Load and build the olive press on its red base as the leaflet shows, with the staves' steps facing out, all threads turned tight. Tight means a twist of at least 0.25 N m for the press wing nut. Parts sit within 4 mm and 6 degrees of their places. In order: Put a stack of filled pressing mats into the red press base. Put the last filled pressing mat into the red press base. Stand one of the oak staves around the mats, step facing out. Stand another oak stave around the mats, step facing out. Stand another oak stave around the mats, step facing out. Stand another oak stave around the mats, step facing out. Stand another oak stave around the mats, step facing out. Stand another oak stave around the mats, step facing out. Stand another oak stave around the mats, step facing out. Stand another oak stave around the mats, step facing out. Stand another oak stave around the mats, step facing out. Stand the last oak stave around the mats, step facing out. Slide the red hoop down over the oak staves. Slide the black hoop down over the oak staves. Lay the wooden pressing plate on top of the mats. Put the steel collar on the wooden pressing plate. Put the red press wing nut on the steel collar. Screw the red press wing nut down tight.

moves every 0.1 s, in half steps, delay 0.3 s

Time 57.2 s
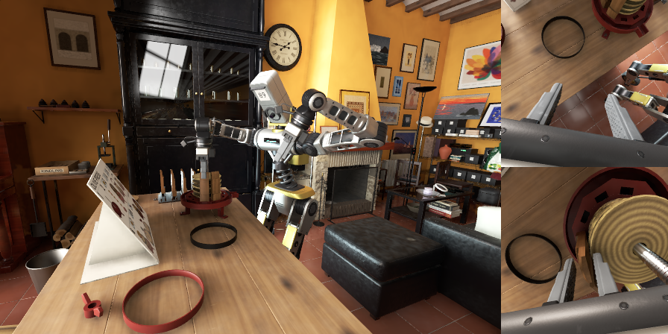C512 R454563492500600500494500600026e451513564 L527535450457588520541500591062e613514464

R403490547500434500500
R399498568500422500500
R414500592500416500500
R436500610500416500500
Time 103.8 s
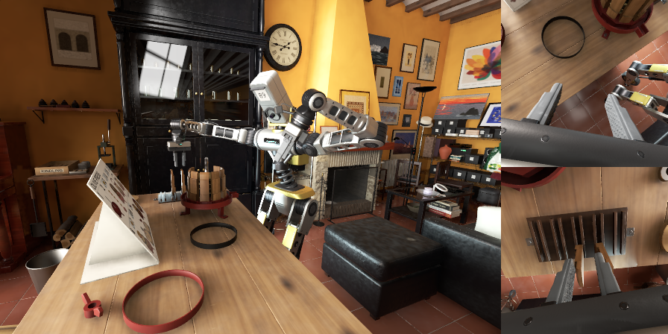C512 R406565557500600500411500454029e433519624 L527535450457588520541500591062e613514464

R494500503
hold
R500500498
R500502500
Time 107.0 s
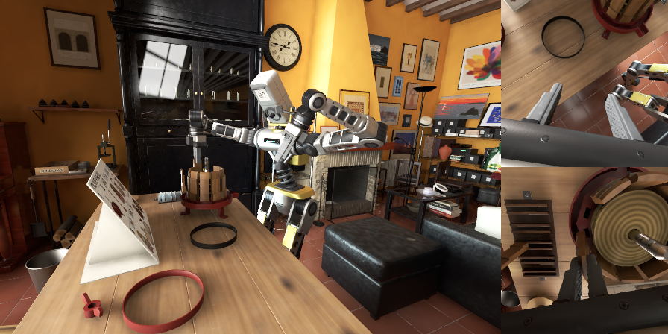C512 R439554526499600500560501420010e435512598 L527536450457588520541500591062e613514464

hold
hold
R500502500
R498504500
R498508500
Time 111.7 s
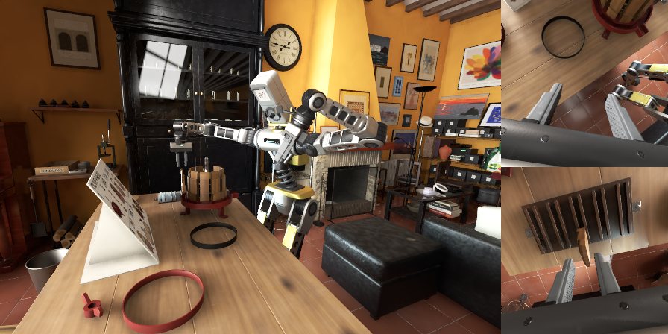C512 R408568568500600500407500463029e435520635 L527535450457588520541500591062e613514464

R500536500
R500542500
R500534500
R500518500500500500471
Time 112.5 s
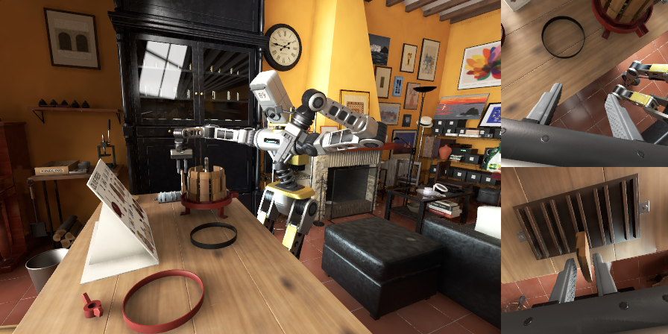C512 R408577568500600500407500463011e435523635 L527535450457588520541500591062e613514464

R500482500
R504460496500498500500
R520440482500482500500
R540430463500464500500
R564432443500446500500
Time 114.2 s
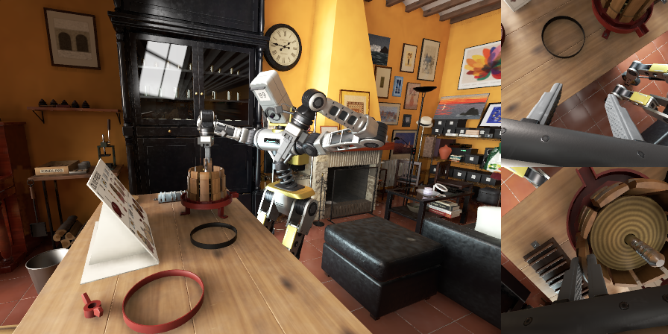C512 R451555530500600501505501400010e435511599 L527536450457588520541500591062e613514464

R500498500
hold
hold
R500504502
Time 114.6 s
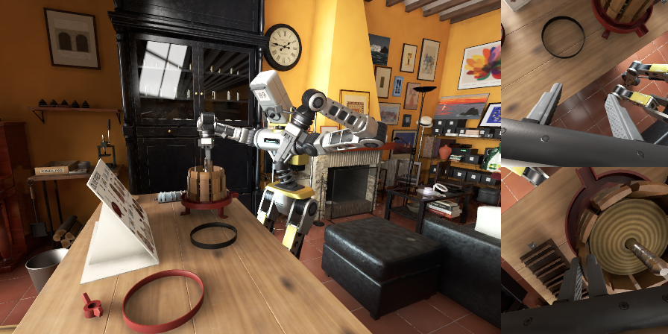C512 R451557530500600500506500400010e434512599 L527535450457588520541500591062e613514464

R500508502
R500510500
R500510500
R500510500
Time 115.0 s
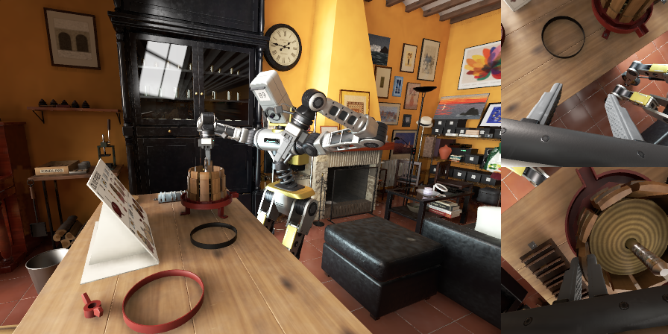C512 R451557530500600500506500400010e434512599 L527535450457588520541500591062e613514464

R498510500
R500512500
R500512500
R500512500
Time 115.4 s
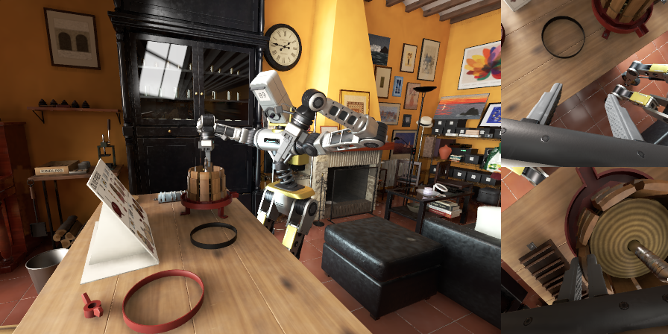C512 R451559530500600500506500400010e434513599 L527535450457588520541500591062e613514464

R500510500
R500510500
R500510500
hold
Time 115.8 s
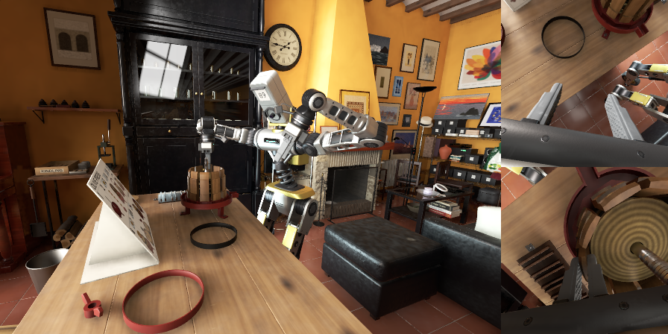C512 R451562530500600500506500400010e434515599 L527535450457588520541500591062e613514464

hold
R500502500500500500516
hold
hold
hold
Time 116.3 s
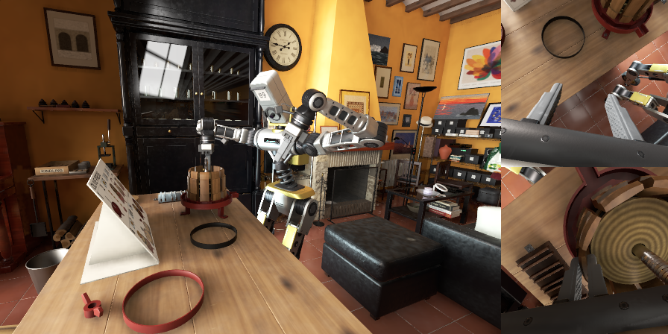C512 R451564530500600500506500400010e434515599 L527535450457588520541500591062e613514464

R500494500
R498478500
R490464505500504500504
R472458519500512500500
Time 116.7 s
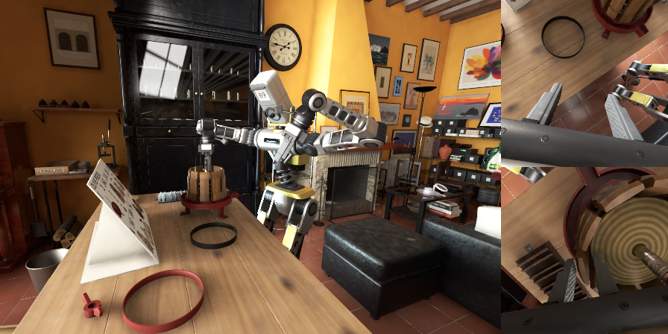C512 R451564530500600500506500400026e434515599 L527535450457588520541500591062e613514464

R448460536500522500500e499482542
R421468553500532500500e498486559
R405478565500540500500
R399482570500542500500
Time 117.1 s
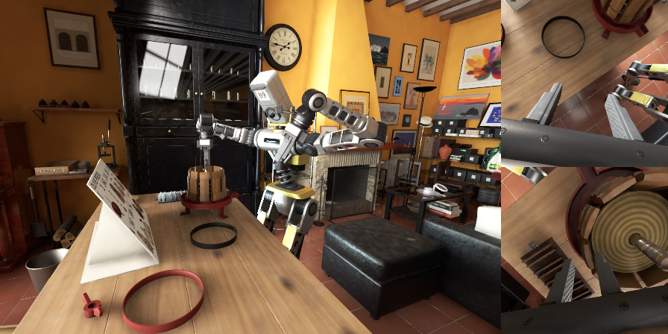C512 R448557531500600500502500400030e434513601 L528536450457588520541500591062e613514464

R399484568500542500500
R399490568500544500500
R399496570500544500500
R399500570500542500500
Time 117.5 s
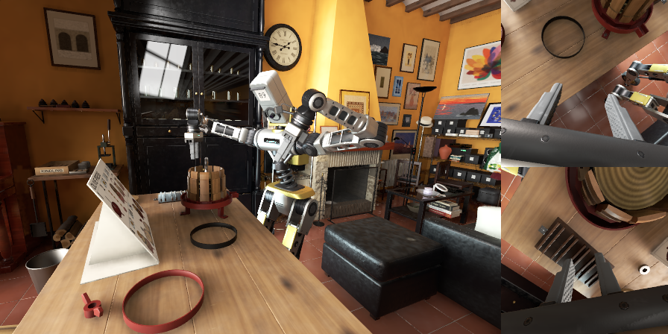C512 R429552544500600500475500403030e433512615 L527536450457588520541500591062e613514464

R399506568502542502500
R399512568502542502500e501500510
R401514567500542502500
R405514565500540502500
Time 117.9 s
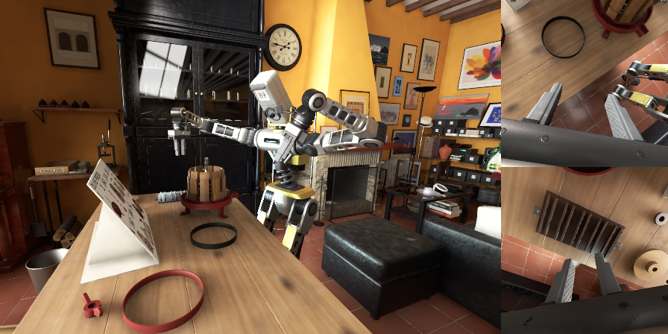C512 R407550559501600499445500417030e434514624 L527535450457588520541500591062e613514464

R416514556500534500500
R440512539500524502500
R464508522500514502500
R483502508502506502500
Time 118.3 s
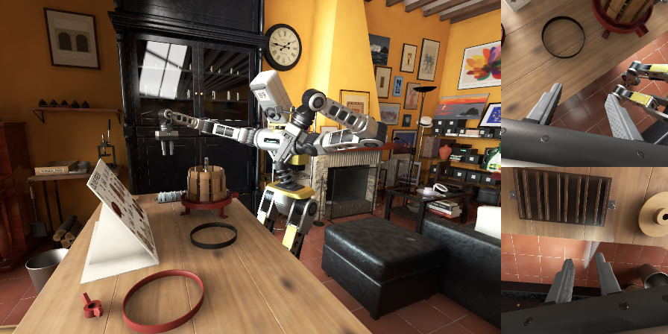C512 R385553574500600500421500438030e434515624 L527535450457588520541500591062e613514464

hold
R500500498500500500500
hold
hold
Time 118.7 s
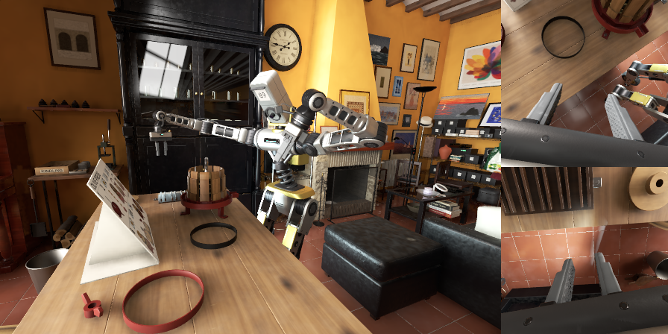C512 R376555580500600500414500449030e433515621 L527535450457588520541500591062e613514464

hold
B498500503
B491500512
B479499528
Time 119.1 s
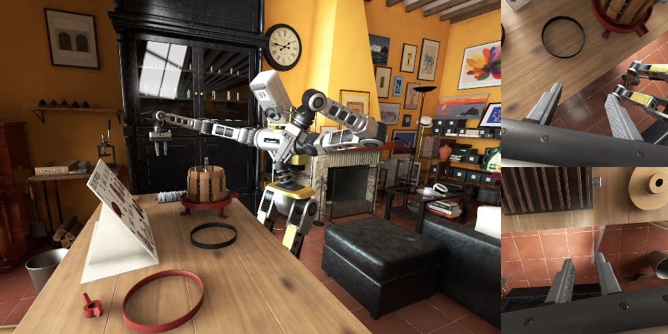C512 R376554580500600500414500449030e433515621 L527535450457588520541500591062e613514464

R504496500 L506498501 B467499544
R506496497 B457498556
B451497564
L502500502 B448497568
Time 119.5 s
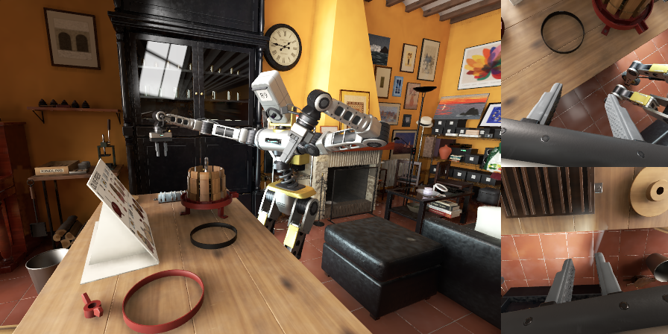C512 R378555575501600500416501446030e434515619 L535536452457588518538499593062e621514470

B449497568
B453497563
B460498554
L496500498 B470499541
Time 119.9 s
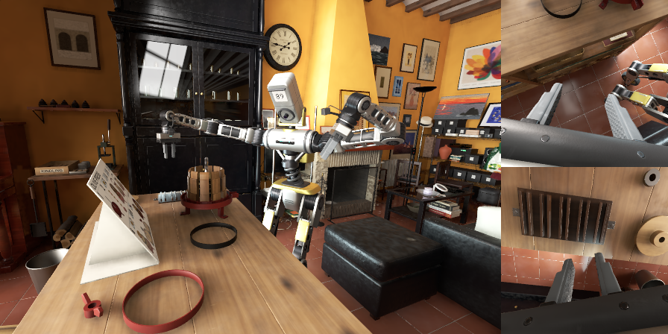C512 R397555558500600500428500431030e443515610 L574535466454588510520500598062e654514499

B482499525
R496502498 L496502496 B494499511
R494502501 L494502497 B507500509
R496502500 B519501519
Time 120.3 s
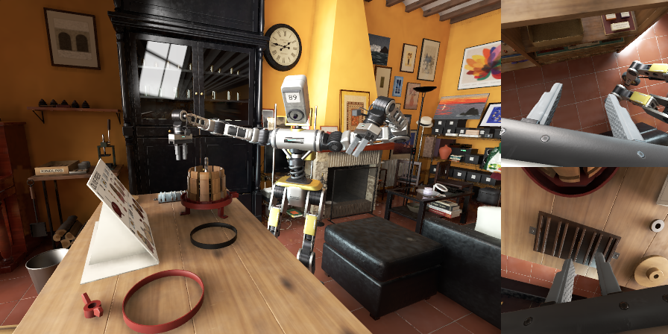C512 R415554545500600500440500420030e452515605 L606535485453588501503500600062e679514530

R502502496 L502502496 B531501534
R503502494 B541502547
B550502557
R502500496 B556503565
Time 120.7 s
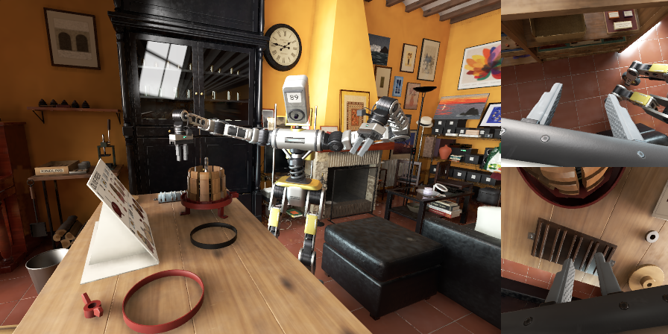C512 R417554537500600500444500417030e452515598 L610535484453588499498500600062e681514533

R502500496 L502502500 B561504571
B563505574
B563505574
B561504571
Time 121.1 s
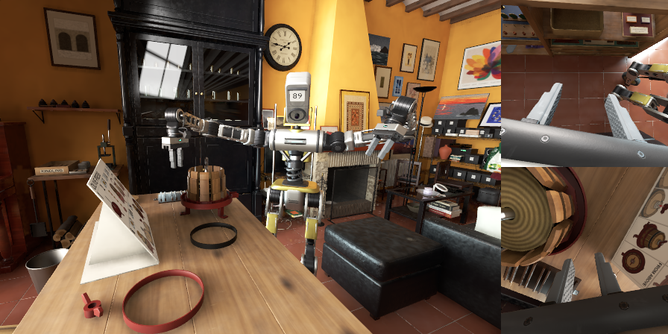C512 R425555491500600500458500409030e448515558 L623535472454588492482500598062e685514532

B556503565
B549503557
B541502547
R498498504 L500498502 B531501536
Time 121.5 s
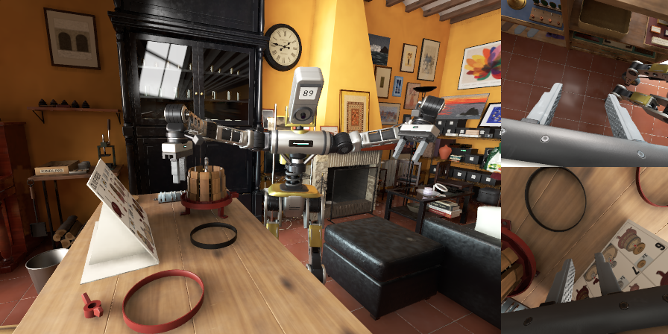C512 R447555434500600500480500402030e455515504 L645536459457588482460500592062e692514532

L498498500 B519501523
R496498504 B508500508
R496496504 L498498502 B510500490
B522499472
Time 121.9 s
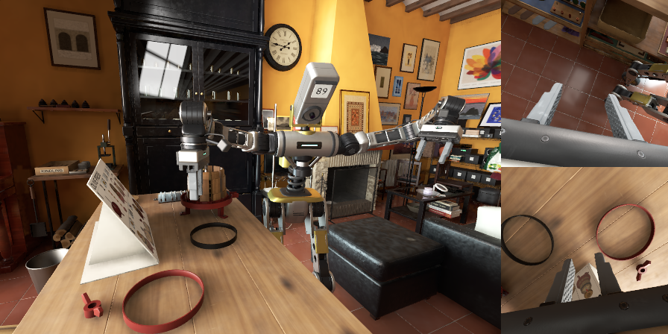C512 R468555399500600501495501400030e466515469 L660536453460588476447499585062e696514533

R498504496 L497502492 B532499462
R499506494 B531499465
B519500480
R502496504
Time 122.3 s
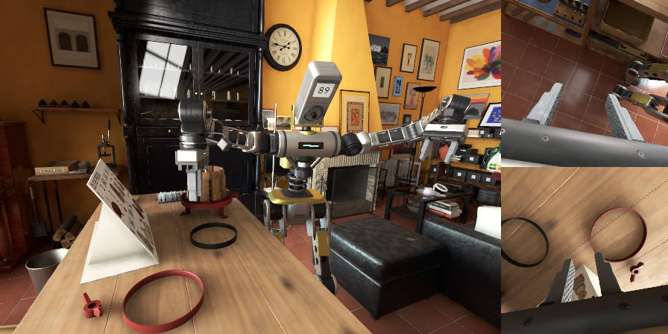C512 R465554396500600500492500400030e465515466 L659535446459588476449500586062e696514523

R504496504 L503498508
hold
hold
hold
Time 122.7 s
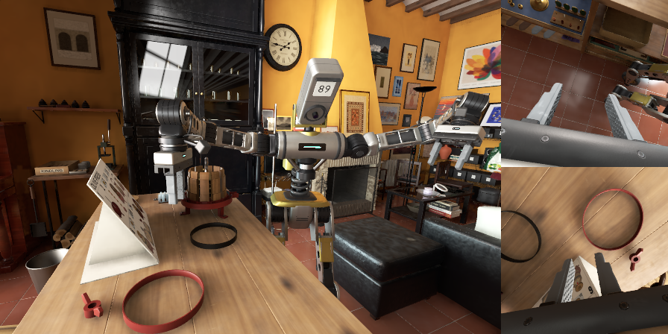C512 R456555394500600500485500401030e461515464 L653536430458588480455499589062e695513505

hold
R500514500
R500534500
R500562500
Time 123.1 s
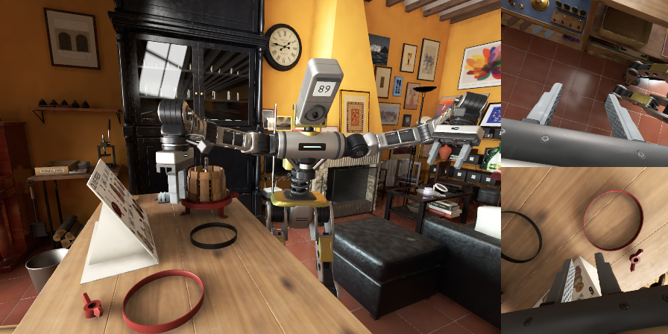C512 R457555394500600500486500401030e461515464 L653536431458588479455500589062e696514506

R500582500
R498598502
R498606502
R500604502
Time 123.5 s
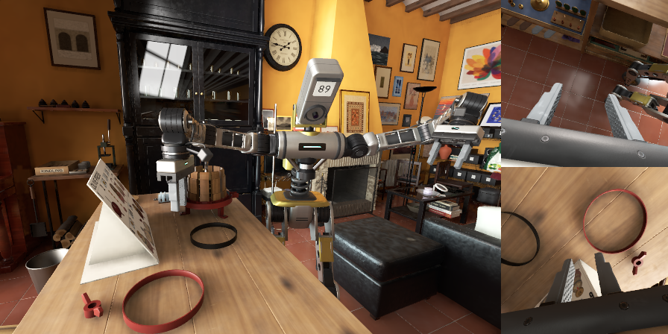C512 R457562394500600500486500401030e459518465 L653535431458588479455500589062e696514506

R500592500
R500566500
R500542500
R500520500
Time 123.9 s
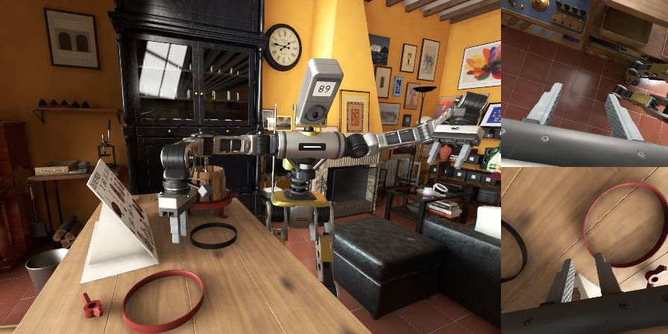C512 R457584394500600500486500401030e457527466 L653535431458588479455500589062e696514506

hold
hold
R500514500
R500530500 L500500498
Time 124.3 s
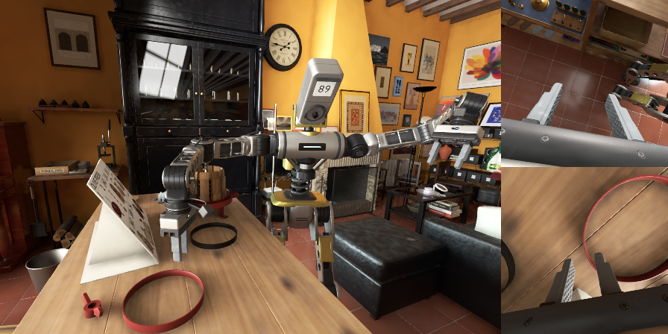C512 R456595394500600500486500401030e457532466 L653536431458588479455500589062e696514506

R500546500
R500554498
R500548500
R500532500500500500470
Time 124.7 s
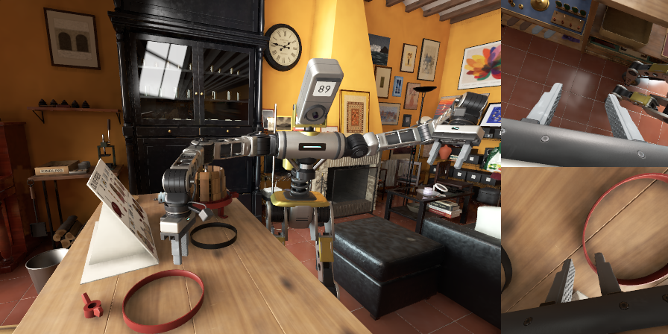C512 R456598394500600500486500401030e457533466 L653536431458588479455500589062e696514506

R500516500
hold
hold
R500500500500500500500
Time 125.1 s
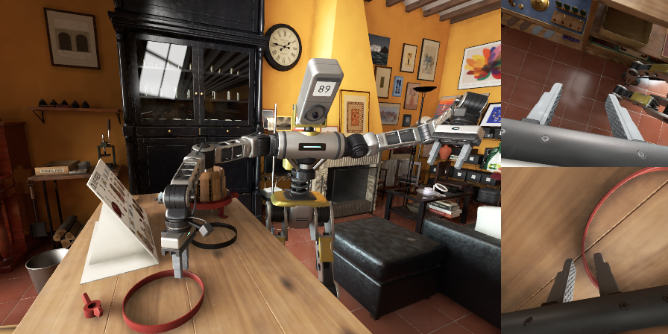C512 R456608394500600500486500401012e459537465 L653536430458588479455500589062e696514506

R500486500
R502466502500498500500
R515436508498488500500
R528414517498476500500
R543406529498460500500e473456533 Le500500498
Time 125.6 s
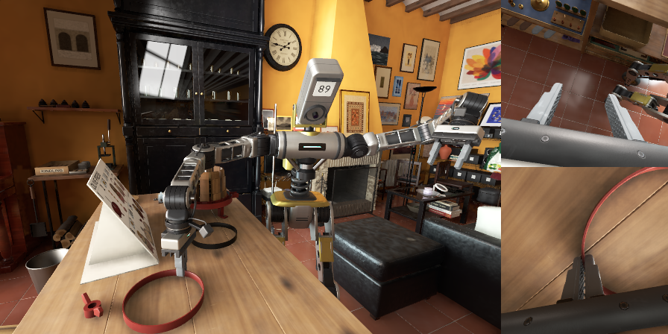C512 R456607394500600501486501401004e459537465 L653536430458588479455500589062e696514506

R557410542500448500500
R566414547500442500500
R566414547500442500500
R565412545500440498500
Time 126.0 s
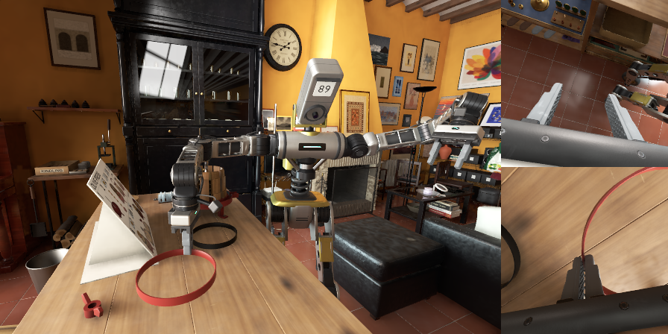C512 R462591398500600500504500400004e454529470 L653535430458588479455500589062e696514506

R565412545500440498500
R568414547500442500500
R568414547500442500500
R567412545500440498500
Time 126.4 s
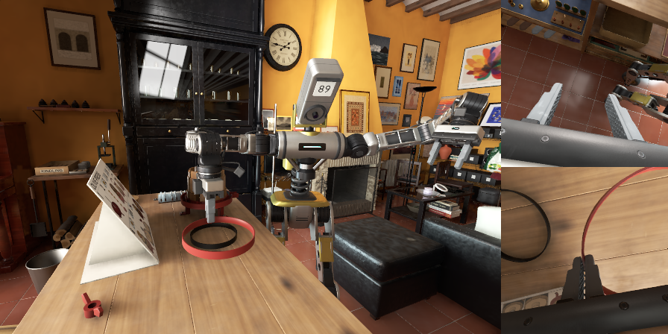C512 R474575407499600500541500409004e450524475 L653536430458588479455500589062e696514506

R567414545500440498500e511466493
R563420543500444498500e515462490
R557428538500452498500e517452494
R541446528500464498500e514456500
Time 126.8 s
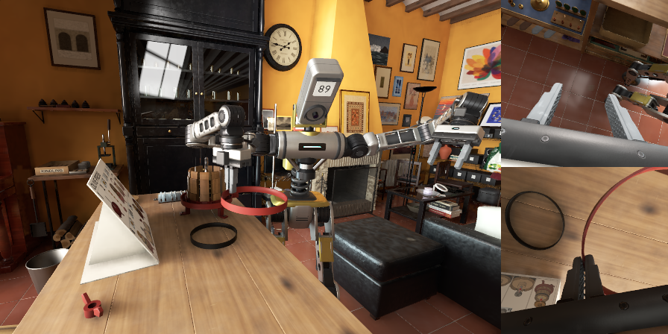C512 R490554419499600500580501440004e451518476 L653536430458588479455500589062e696514506

R526466517500478498500e508470503
R513484509500490498500e504484502 L500498500
Re502492502
hold
